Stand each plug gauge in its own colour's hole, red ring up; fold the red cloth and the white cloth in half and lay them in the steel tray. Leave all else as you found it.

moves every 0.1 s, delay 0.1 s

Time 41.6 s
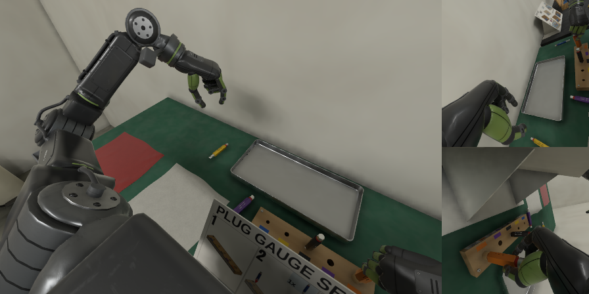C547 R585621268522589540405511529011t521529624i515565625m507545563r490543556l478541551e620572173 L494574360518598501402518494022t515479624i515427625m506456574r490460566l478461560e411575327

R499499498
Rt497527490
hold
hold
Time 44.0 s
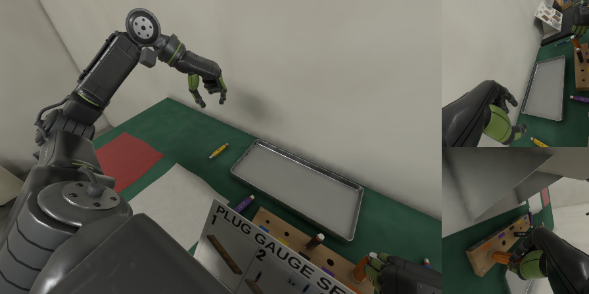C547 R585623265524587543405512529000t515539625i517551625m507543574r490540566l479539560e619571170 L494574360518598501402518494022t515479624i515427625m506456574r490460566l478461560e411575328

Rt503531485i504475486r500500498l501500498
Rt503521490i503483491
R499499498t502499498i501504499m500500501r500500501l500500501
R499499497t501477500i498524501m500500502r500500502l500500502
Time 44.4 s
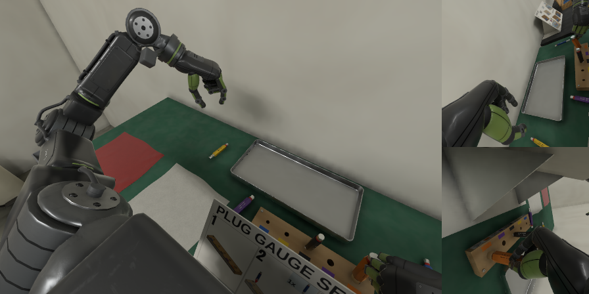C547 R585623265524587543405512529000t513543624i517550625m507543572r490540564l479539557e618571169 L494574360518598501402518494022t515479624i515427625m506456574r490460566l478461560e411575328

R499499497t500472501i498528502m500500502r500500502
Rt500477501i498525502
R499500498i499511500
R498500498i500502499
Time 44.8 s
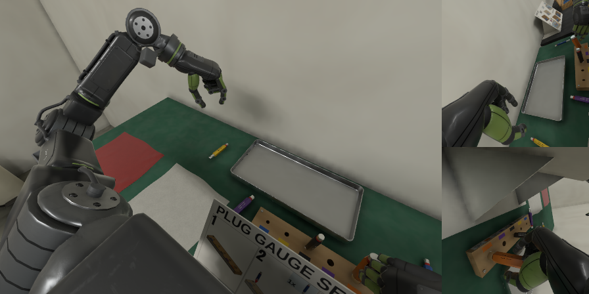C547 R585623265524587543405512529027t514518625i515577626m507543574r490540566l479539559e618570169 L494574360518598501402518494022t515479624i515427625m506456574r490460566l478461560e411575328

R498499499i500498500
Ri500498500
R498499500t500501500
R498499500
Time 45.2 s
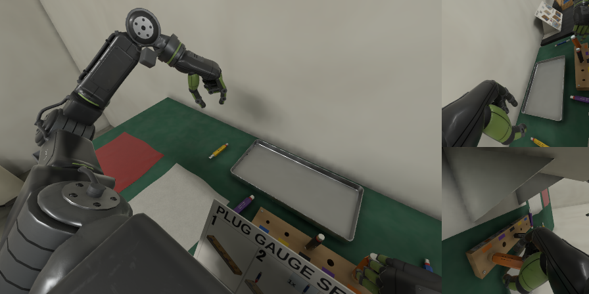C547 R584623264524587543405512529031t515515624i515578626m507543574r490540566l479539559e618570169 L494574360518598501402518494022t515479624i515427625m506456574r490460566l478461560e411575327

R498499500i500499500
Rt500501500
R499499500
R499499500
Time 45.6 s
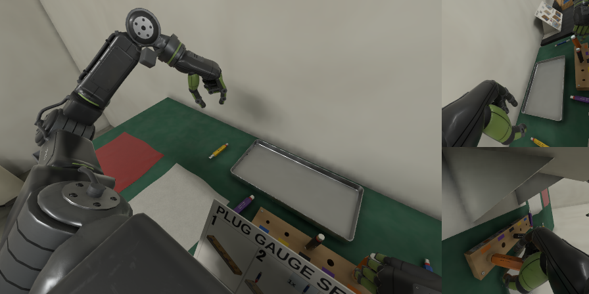C547 R584623265524587543405512529030t515515624i515578626m507543574r490540566l479539559e618571169 L494574360518598501402518494022t515479624i515427625m506456574r490460566l478461560e411575327

R499499499
hold
hold
R498500503t500502500i500499500
R497500508t500504500i500495499
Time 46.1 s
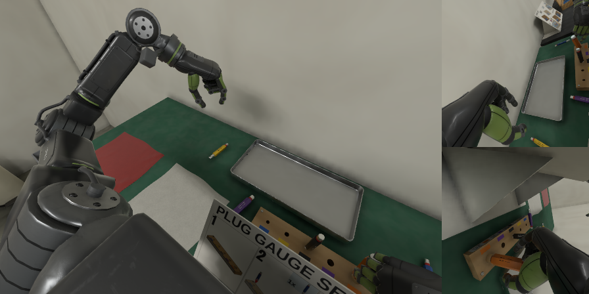C547 R583623265524587543405512529029t515516624i515577626m507543574r490540566l479539559e619571170 L494574360518598501402518494022t515479624i515427625m506456574r490460566l478461560e411575327

R499501511t501500500i500499500
R501501510t500501500
R501500505t500499500
hold
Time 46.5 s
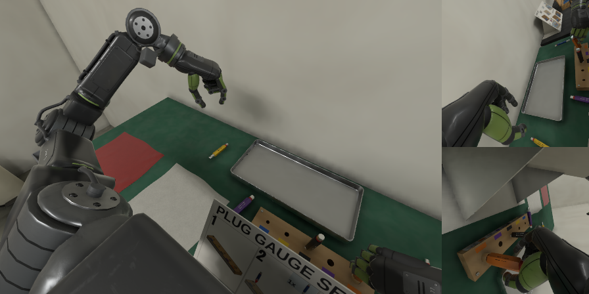C547 R583624270523587543405511529027t515518624i515575626m507543574r490540566l479539559e620574174 L494574360518598501402518494022t515479624i515427625m506456574r490460566l478461560e411575327

hold
Rm499500501
Rt500505500i500494500
hold
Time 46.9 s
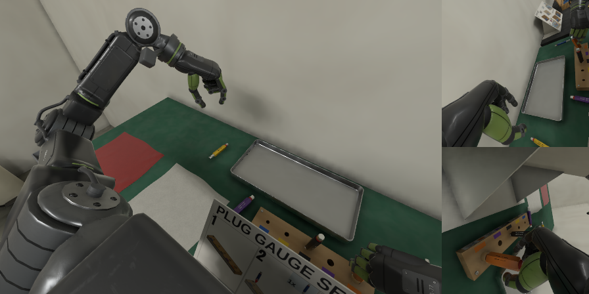C547 R583624270524587543405512529027t515518624i515576626m506543574r490540566l479539559e620575175 L494574360518598501402518494022t515479624i515427625m506456574r490460566l478461560e411575327

Rt500505500i500494500
Rt500504500i500494500
Rt500504500i500494500
Rt500504500i500493500
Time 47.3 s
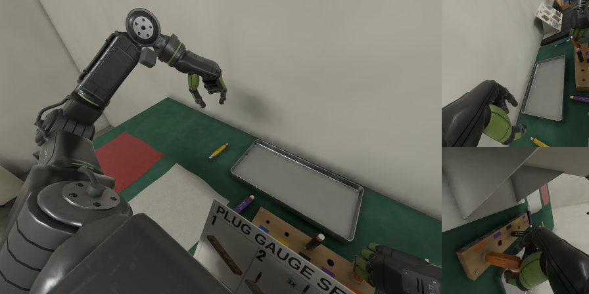C547 R583624270524587543405512529018t515523624i516569626m506543574r490540566l479539559e620575175 L494574360518598501402518494022t515479624i515427625m506456574r490460566l478461560e411575327

Rt500504500i500493500
Rt500501500i500497499
Rt500506499i501493498m500500499r500500499l500500499
Rt500511497i501489496m501500497r500500497l500500497
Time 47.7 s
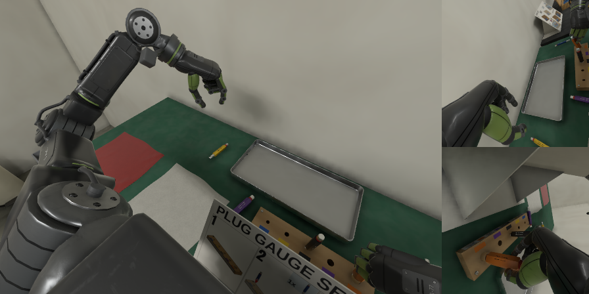C547 R583624270524587543405511529014t515525625i515564626m506543574r490540566l479539559e620575175 L494574360518598501402518494022t515479624i515427625m506456574r490460566l478461560e411575327

Rt500508498i501493498
Rt500506498i500494498m500500497r500500497l501500497
Rt500505499m500500497r500500497l501501498
Rm500500497l500501498
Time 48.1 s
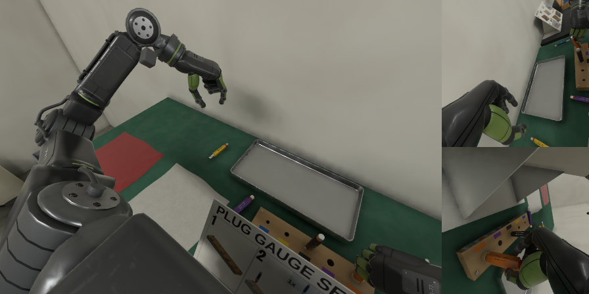C547 R583624270524587543405512529013t515526624i515564625m506544571r490540562l479540555e620575175 L494574360518598501402518494022t515479624i515427625m506456574r490460566l478461560e411575327

Rm500500497r500501498l500501498
hold
Rt500506499i501495499m500500498r500501499
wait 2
R500499496
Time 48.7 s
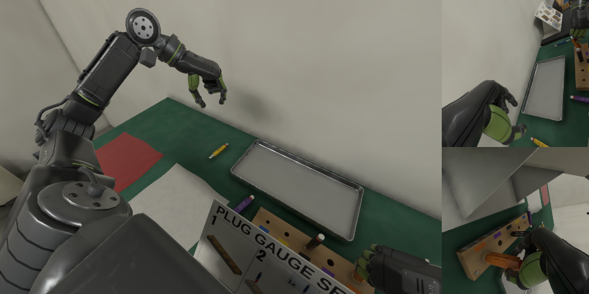C547 R583624270524587543405512529013t515526624i515564626m507544567r490541559l479541554e620575175 L494574360518598501402518494022t515479624i515427625m506456574r490460566l478461560e411575327

R500498493
R500498492
R500499492
R500500493
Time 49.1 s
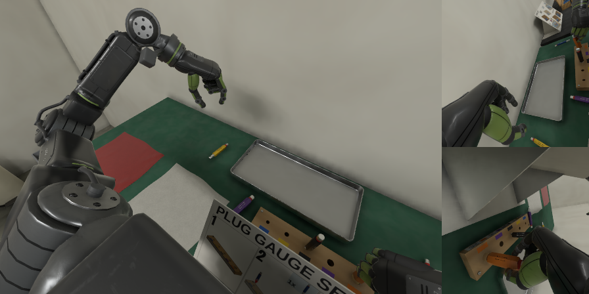C547 R583623268524587543405512529013t516526624i515564626m507544567r490541559l479541554e619573173 L494574360518598501402518494022t515479624i515427625m506456574r490460566l478461560e411575327

R500502495
R500504497
R500504499
R500502499
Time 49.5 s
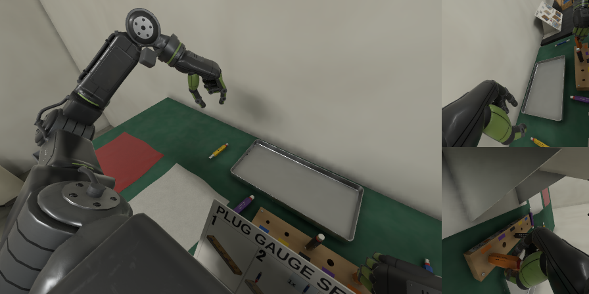C547 R583625266524587543405511529013t516526624i515564626m507544567r490541559l479541554e619572171 L494574360518598501402518494022t515479624i515427625m506456574r490460566l478461560e411575327

hold
hold
hold
Rt499504499i500495499
Rt500501500i500498500
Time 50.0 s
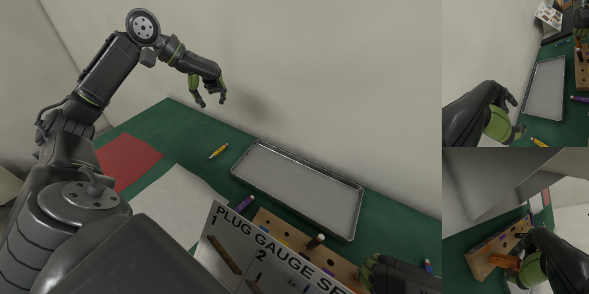C547 R583626266524587543405511529013t516526624i515564626m507544567r490541559l479541554e619573171 L494574360518598501402518494022t515479624i515427625m506456574r490460566l478461560e411575327

R500499499t500499500i500501500
Rt500497500i500503500
Rt500495500i500505500
Rt500491500i500511500m500500502r500500502l500500502
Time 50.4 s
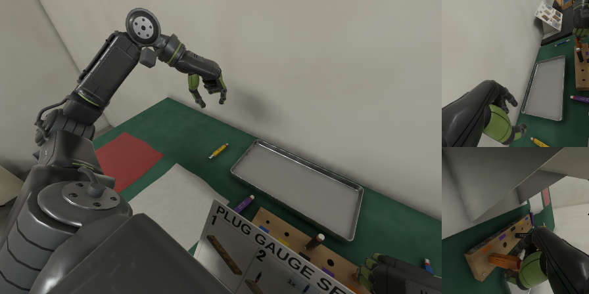C547 R583626266524587543405511529016t515524625i515566626m507544567r490541559l479541554e619573171 L494574360518598501402518494022t515479624i515427625m506456574r490460566l478461560e411575327

Rt500494500i500509500m500500505l500500503
Rt500498500i500505500m500500506
Rm500500505r500500502
Rl500500502
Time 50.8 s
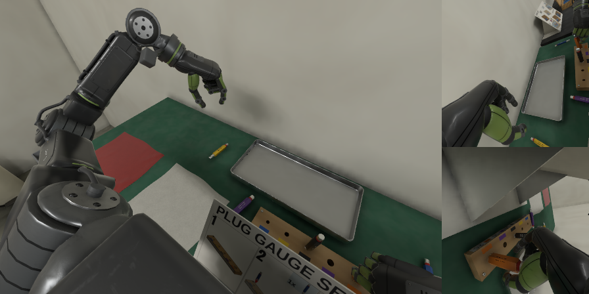C547 R583626266524587543405512529028t515517624i515576626m507543571r490541561l479541556e619573171 L494574360518598501402518494022t515479624i515427625m506456574r490460566l478461560e411575327

R499498499r500500502
R499497499r500500502
R500495499l500499501
R500488497r500500502
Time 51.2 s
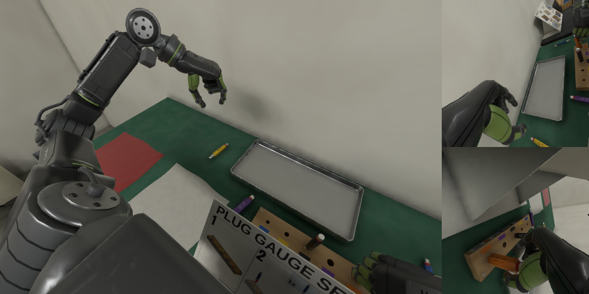C547 R583625266524587543405512529027t515518625i515576626m507543574r490541564l478540558e619573171 L494574360518598501402518494022t515479624i515427625m506456574r490460566l478461560e411575327

R499479496
R498473496r500499501l501499501
R499472496
R499482497
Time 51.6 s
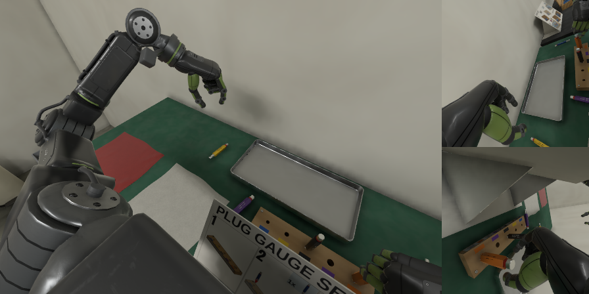C547 R583615265524587543405512529027t515518625i515576626m507543574r491540566l479539559e619570170 L494574360518598501402518494022t515479624i515427625m506456574r490460566l478461560e411575327

R500494498
hold
hold
hold
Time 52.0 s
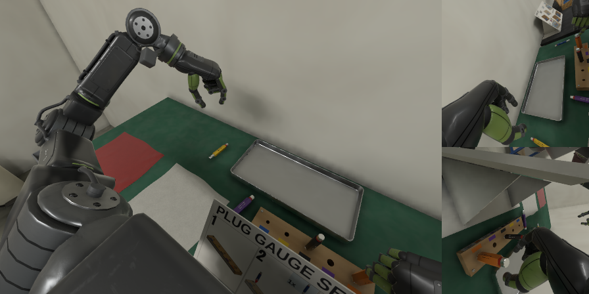C547 R583613265524587543405511529027t515518625i515576626m507543574r491540566l479539560e619568169 L494574360518598501402518494022t515479624i515427625m506456574r490460566l478461560e411575327

Ri500501500
R499499499t500494501i500508501
Rt500484501i500519500
Rt500475499i500525498
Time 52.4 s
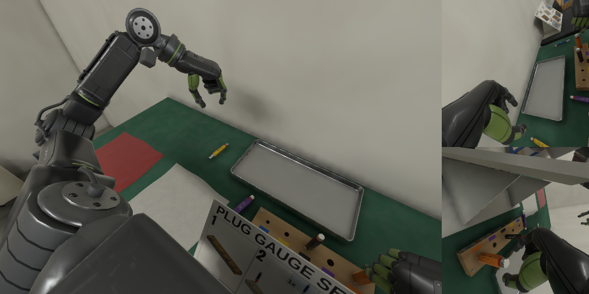C547 R583613265524587543405511529033t515514625i515581627m507543574r491540566l479539560e619568169 L494574360518598501402518494022t515479624i515427625m506456574r490460566l478461560e411575327

Rt500477498i500521497
hold
hold
Rt500498499
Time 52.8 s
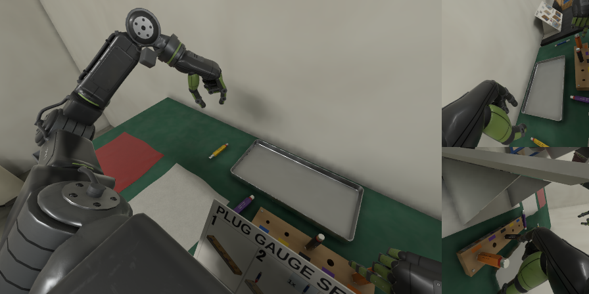C547 R583613265524587543405511529070t515489623i515606624m507543574r491540566l479539560e619568169 L494574360518598501402518494022t515479624i515427625m506456574r490460566l478461560e411575327

hold
R509493501498501501500t500514501i500490502
R528480504494504504500t500516500i500489502
R545475507491506507500t500516496i500487501
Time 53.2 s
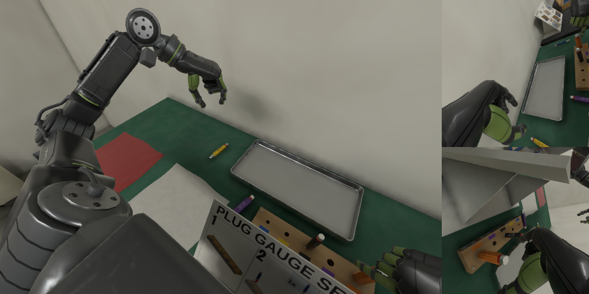C547 R586610265523589540405511530061t515496624i515599625m507543574r491540566l479539560e619568170 L494574360518598501402518494022t515479624i515427625m506456574r490460566l478461560e411575328

R554482509489507508500t500512489i500489493
R557491510488508509500t501511484i500490489
R557497510488508509500t501510487i501489483
R554504510488508507500t501512492i501490488
